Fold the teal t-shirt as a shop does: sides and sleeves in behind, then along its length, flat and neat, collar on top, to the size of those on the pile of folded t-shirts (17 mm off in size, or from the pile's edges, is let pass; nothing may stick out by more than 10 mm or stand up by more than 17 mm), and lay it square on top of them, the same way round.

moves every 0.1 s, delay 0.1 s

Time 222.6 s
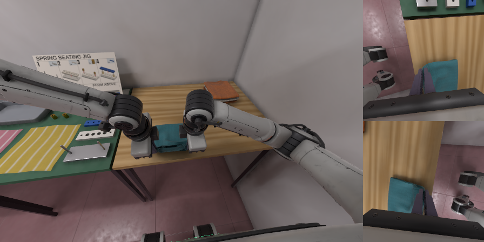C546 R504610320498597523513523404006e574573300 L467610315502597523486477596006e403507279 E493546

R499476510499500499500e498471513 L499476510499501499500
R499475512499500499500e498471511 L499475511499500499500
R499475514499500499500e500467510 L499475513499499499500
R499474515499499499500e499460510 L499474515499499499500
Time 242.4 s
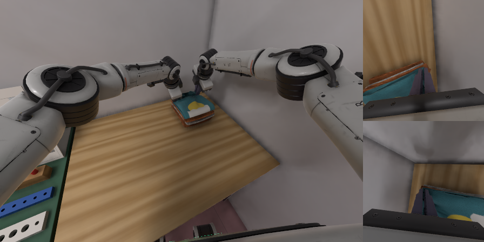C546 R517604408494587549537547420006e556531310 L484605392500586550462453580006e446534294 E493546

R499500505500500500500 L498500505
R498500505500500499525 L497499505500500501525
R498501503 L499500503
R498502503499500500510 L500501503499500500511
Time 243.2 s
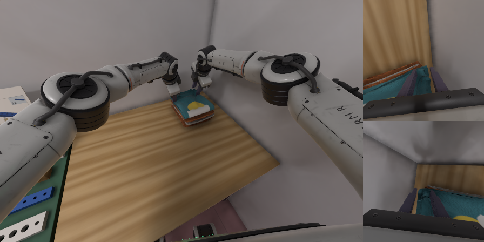C546 R516602411494587549537547420044e549535310 L482603395500586550462453580044e451537294 E493546

hold
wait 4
R500498500 L500497501
R500493499 L500492500
R500488499 L500487499
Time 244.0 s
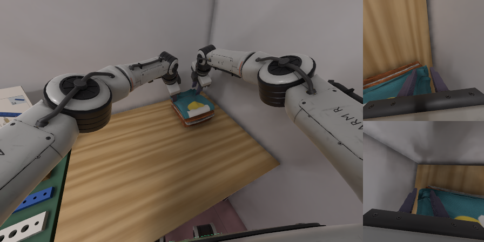C546 R516601411494587548537547420044e549534309 L483602395500586550462453580044e451536293 E493546

R501485498 L500484498
R501484496499500499500 L500483496499500499500
R502483495498500499500 L500483494498500499500
R502483494498500499500 L500482493498500499500
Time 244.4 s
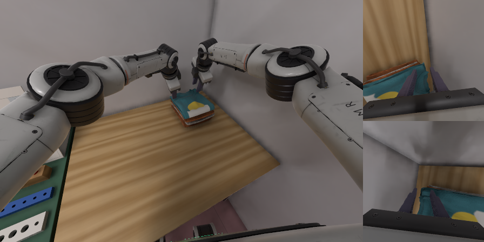C546 R516595410495588548538546420044e550529309 L482595394500587549462454580044e448531294 E493546

R503484492497500499500 L501483491497500499500
R504485491496500499500 L501485489496500499500
R504486489496500498500 L500486487496500498500e491483498
R505487488496500498500 L500487487496500498500
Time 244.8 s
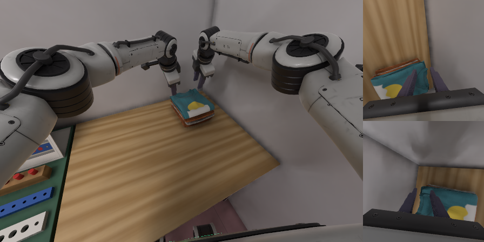C546 R518588406496590544539541418044e552524308 L483588390502589545462459582044e445525293 E493546

R505489488496500498500 L500489487496500498500
R504492490496500498500 L501492488496500498500
R503494492496500498500 L500494490496500498500
R502496495 L500496494
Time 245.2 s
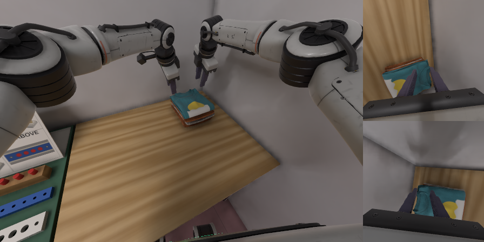C546 R520584401499592538540535415044e552521308 L483583384504591540460464584044e441521292 E493546

hold
hold
hold
hold
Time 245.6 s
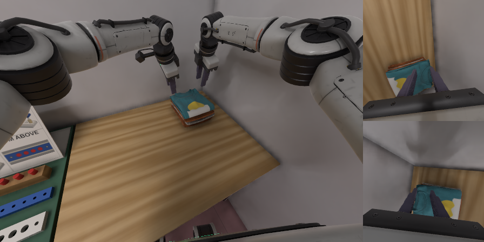C546 R520583401500593537540534415044e553521308 L483583383505592539460466585044e441520292 E493546

hold
R498503503501501502495 L501503504502503503494
R496506506503503504488 L502507507504506505488
R496510509504504505500 L504510510505507506500
R495512510504504506485 L504511512505508507481
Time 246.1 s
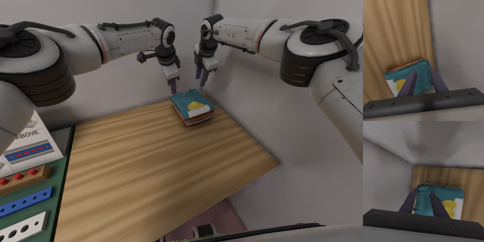C546 R519585402497592540536538415032e554522308 L484585385503591542467461586044e443522293 E493546

R494514511504504506500 L504514513506508507500
R494516511504504506494 L504516513506508507491
R494517510504504506500 L503518513506508507500
R495518509504504505495 L502518512506508507495
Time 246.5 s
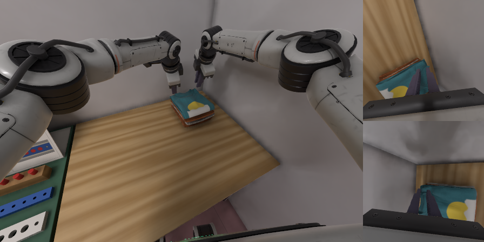C546 R517591407492589545527546415019e555526309 L485591391499587550482451585018e448528293 E493546

R496519508504503505500 L500519510505507506500
R496519506503503504500 L500519508504506505500
R499518505 L500519507
R499516504 L499517506501501501500
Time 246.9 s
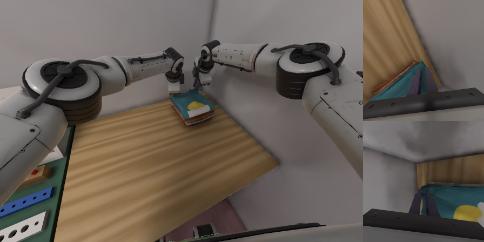C546 R515599410489586550520551416014e555531310 L486599395497583555495445583013e450534293 E493546

R499514503 L499513504
R499511501 L500510502
L499506501
R499504500
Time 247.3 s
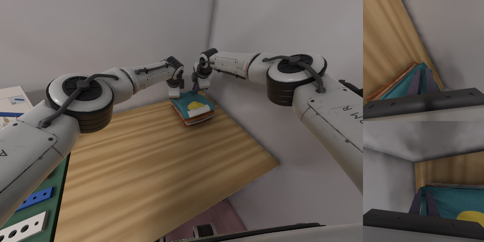C546 R515604411489586550520552417014e553534310 L485604397497583556496444583013e452538294 E493546

R499504502500500500500 L499504502500500500500
R499503503501500501500 L498504504501500500500
R498503504 L497504505
R498503505501500500500 L496503505501500500500
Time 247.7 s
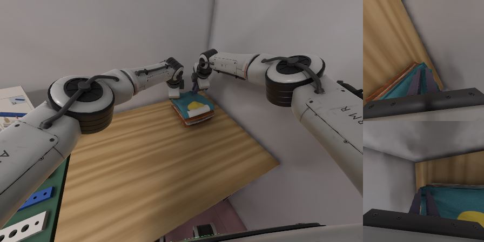C546 R514604412488585551519553417014e553535310 L485604397497582557496443582013e452538294 E493546

L497504504
R499503502
hold
hold
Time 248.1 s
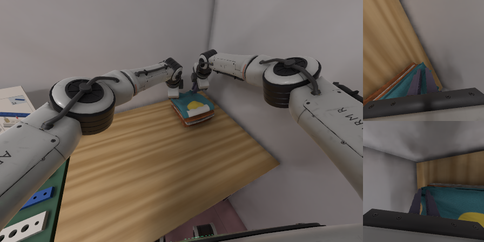C546 R514604413488585552519553418014e552536310 L485604398497582558496442582013e452539294 E493546

hold
hold
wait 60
R500499500 L499499500
R500495499 L499495500
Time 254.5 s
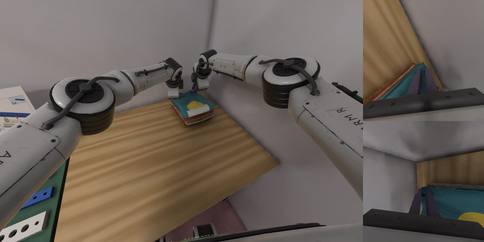C546 R514604413488585552519553418014e552535310 L485604398497582558496442582013e452538294 E493546

R499490500 L499489499499499500500
R498485501501500500500 L499483497498499500500
R495483502502500501500 L498478493497500500500
R494483503503500501500 L498477490495500500500
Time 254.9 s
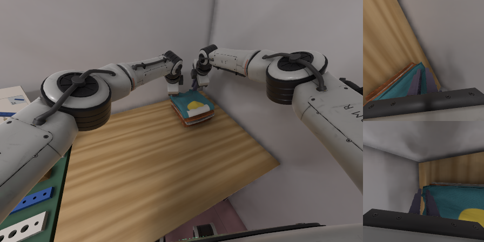C546 R513598413488584553519555418014e552532310 L484597396497583555495445583013e450534293 E493546

R491487504503500501500 L498479487494500500500
R490490504503500501500 L499482483493500500500
R491494503 L498487482493500499500
R493496503502500500500 L498491483494500499500
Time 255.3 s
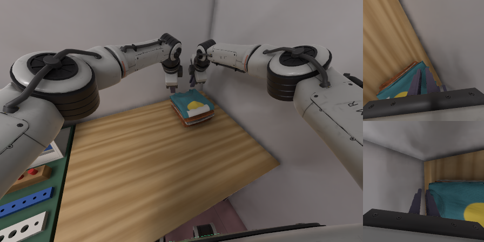C546 R509593415487582556518558421014e550531309 L483589390497588547495453588013e447527293 E493546

L499496490496500500500
L500499496
R500500500
hold
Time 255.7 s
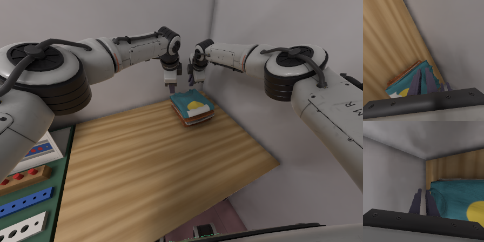C546 R508593415487581557518559421014e550531309 L483588387497590544495456590013e446526293 E493546

R500500499500500500503 L499500500500500500506
R501500496497499499500 L498499494498499498500
R502500492494499498506 L496497488496498497512
R501500487492499497500 L493496483495497496500
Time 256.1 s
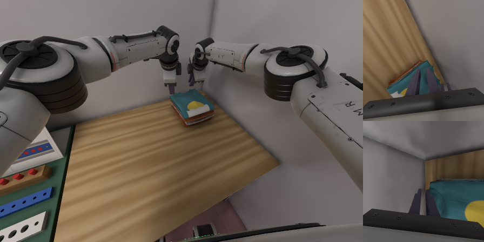C546 R508593413487584554520555419014e549531309 L482587384499591541493459591025e443524293 E493546

R501500484492499497510 L492496479495496496508
R502500481492499497500 L491495477495496496500e475485497
R503500479491498497504 L492494475494496496507e476485495
R503500477490498496500 L491494474493496495500e476488495
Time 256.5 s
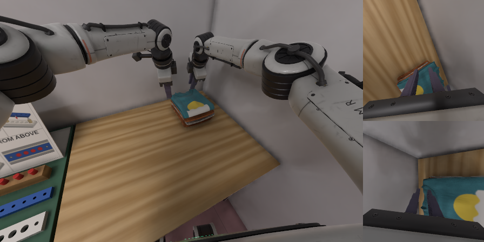C546 R509593405491590542524543413028e548529309 L479585375502594535485466593040e431518292 E493546

R503500476490499496505 L491495474493496495508
R502500474490499496500 L490495474494496495500
R504500472490499496504 L491494475494496496506
R504502470490498496500 L492494477494497496500
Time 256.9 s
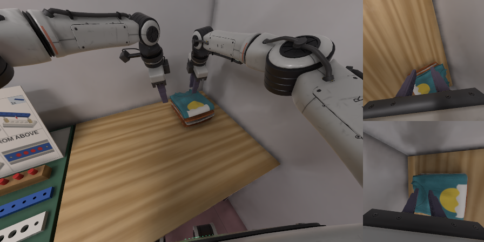C546 R510593394496596528528528408037e549526308 L475582363507596527477476594054e420514289 E493546

R504503468490498497503 L493496479494497496505
R503506468490499497500 L493496482494497496500
R503507471491499497503 L495497485495497496500
R502509477492499497500 L497498491497498498500
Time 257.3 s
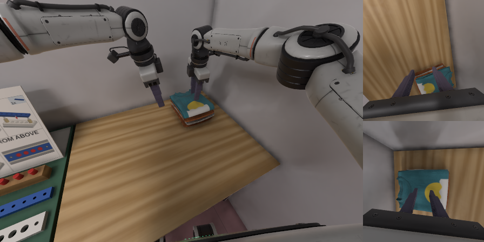C546 R512595381500599515531514406043e553522308 L472580355513597519471485595059e413514286 E493546

R502510484492499497500
R501513491494499498500
R500515495
R500517497
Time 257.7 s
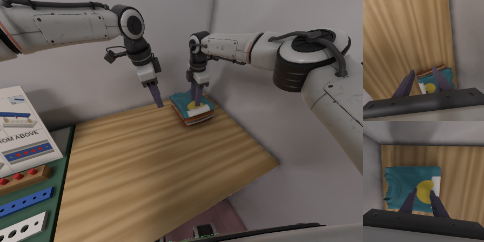C546 R512600376503600507533506406043e552525308 L472580354513597518471486595059e413513286 E493546

R501519498
R501517500
R500513500
R500508499
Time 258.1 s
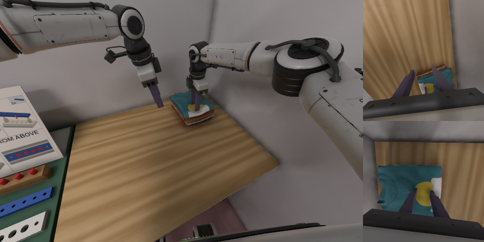C546 R513606375503600507532506406043e553528309 L472580354513597519471486595059e413513287 E493546

R501508500
R501508500499500499500
hold
hold
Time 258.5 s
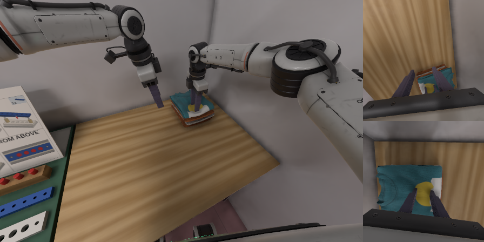C546 R513606376503600507532505406043e552528309 L472580355513597519471486595059e413514287 E493546

hold
hold
L500501501
L501501502
hold
L500501501
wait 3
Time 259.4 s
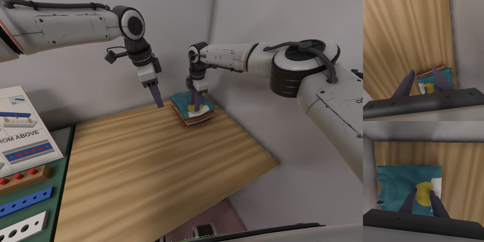C546 R513606375503600507532505406043e552528309 L472580355513597519471486595059e413514287 E493546

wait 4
R501505500
R501503500
R501503499
R501503498
R502503497
R503503495e504494500
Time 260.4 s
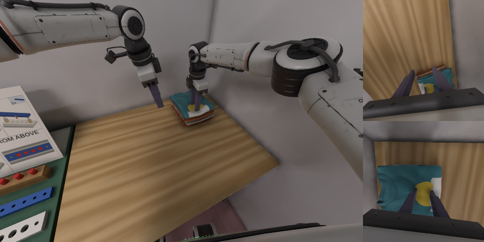C546 R513606375503600507532506406043e553527309 L472580355513597518471486595059e413514286 E493546

R503504495
R502503495
R502503496
hold
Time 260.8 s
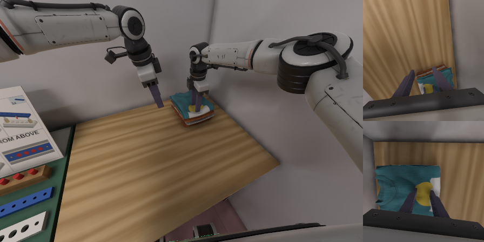C546 R513606373503600507532506406043e555525309 L472581355513597518471486595059e413514286 E493546

hold
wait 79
R500503499
R500503500
R500503501
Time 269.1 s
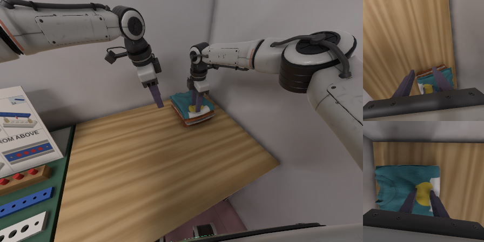C546 R514606373503600507532506406043e555525309 L472581355513597518471486595059e413514286 E493546

R499503501
R499503501
R499503502
hold
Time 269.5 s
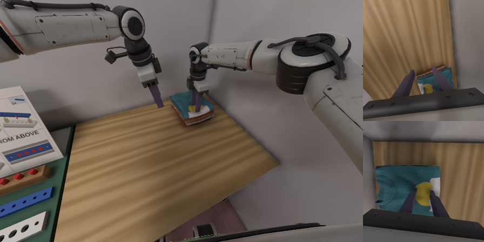C546 R513606374503600507532505406043e553526309 L472580355513597519471486595059e413514287 E493546

R499503503
R499503503
R499503503
hold
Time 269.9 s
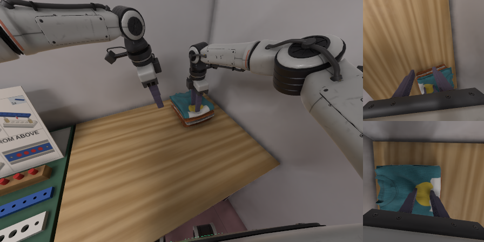C546 R513606374503600506533505406043e552527309 L472580355513597519471486595059e413514287 E493546

hold
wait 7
R499502502
R498502503
R498500503
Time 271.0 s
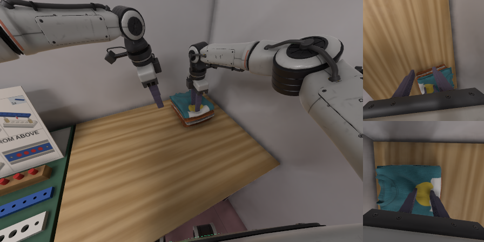C546 R513606375504600506532505406043e552527309 L472581355513597518471486595059e413514287 E493546

R499497502
R499495502
R499492501
R500488500
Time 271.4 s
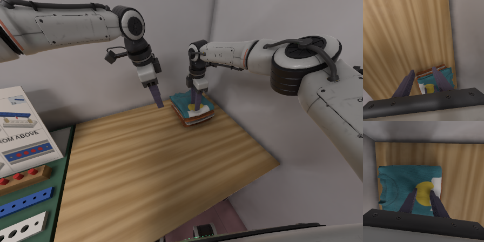C546 R513604375503600506532505406043e551526309 L472581355513597518471486595059e413514286 E493546

R500485500
R500483500
R500481500
R500479500
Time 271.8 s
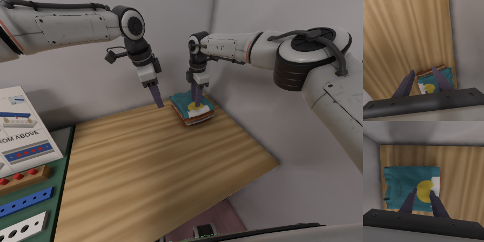C546 R513597375503600507532505406043e551523308 L472581355513597518471486595059e413514286 E493546

R500479500
R500482500
R500486500
R500493500
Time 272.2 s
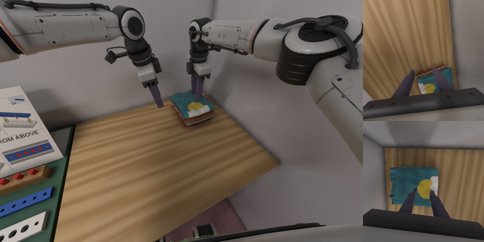C546 R513589375503600507532505406043e550520307 L472581355513597518471486595059e413514286 E493546

R500498500
hold
R500500500
R500500501501500501495 L501501501501500500491
R500501505504500502500 L502503506504502502500
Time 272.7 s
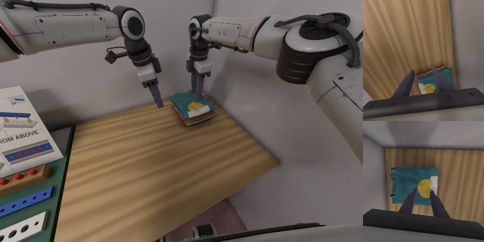C546 R513588375503600507533506406043e551519307 L472581355513597519471485594059e413514286 E493546

R501503510508501503489 L503505511507503504482e507496501
R501505514510502504500 L506507517509504505500e511496502
R501506518512502505493 L507508521511504506479
R501506521513502505500 L508511525512504506500
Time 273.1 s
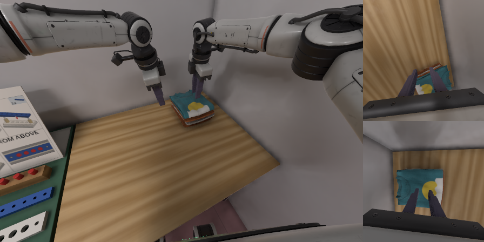C546 R513590381498598522530521407026e559517307 L474584362507595531478471593032e417513287 E493546

R501507523513503505494 L509512528512504506491
R500507526513503505500 L510513530512505507500
R501508527512502505494 L511513531512505507490
R501508527512502505500 L511514532512504506500
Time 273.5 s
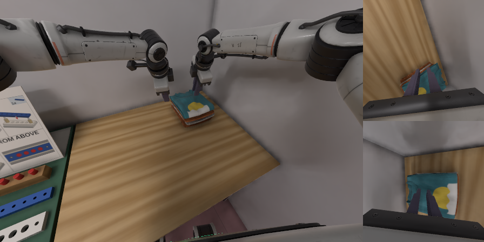C546 R513593392492591540524541412014e564519307 L478589375500588547488454588013e426517291 E493546

R501508526511502505500 L511513532511504505500e523512505
R500508525509501503500 L510513530509503504500e525515506
R501507525507501502500 L509512529506502503500e526519505
R500507522 L509511527
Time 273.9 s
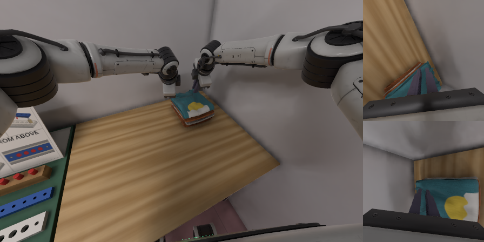C546 R513597404488585552519553418014e563523308 L483595388497582558495442582013e437524293 E493546

R501506520 L508510523502500500500
R500504516 L506508518
R500504511 L504506514
R500507506 L503508508
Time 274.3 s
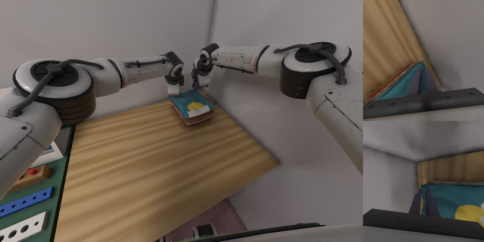C546 R514599411488584553519554418014e557530309 L485599396497581559495441581013e448534294 E493546

R500511502 L501511503
R500510501 L500511501
R500508501 L499508501
hold
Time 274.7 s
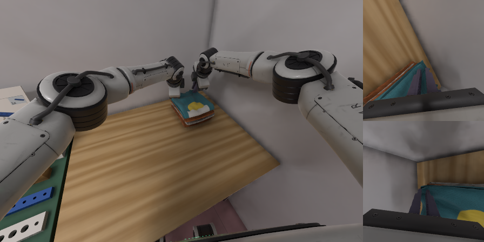C546 R514603411488584553519554418014e555533310 L486603397497581559495441581013e449537294 E493546

R499502500
hold
hold
R500500500
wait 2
L499500499
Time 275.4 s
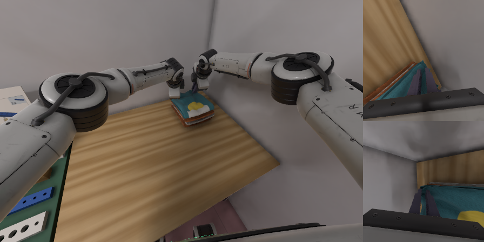C546 R513603411488584553519554418014e555533310 L486603397497581559495441581013e449537294 E493546

hold
hold
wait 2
R500502500 L500503500
R500504500 L500504500
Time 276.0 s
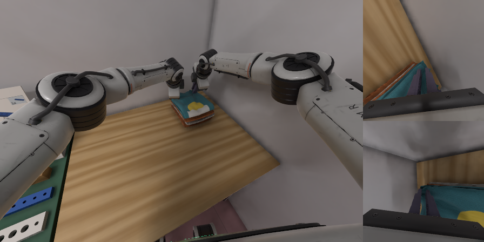C546 R513603411488584553519554418014e555533310 L485603397497581559495441580013e449537294 E493546

R501504501 L499503501
L498502501
R501502501500500500500 L497502502501500500500
R501502502501500500500 L496502503
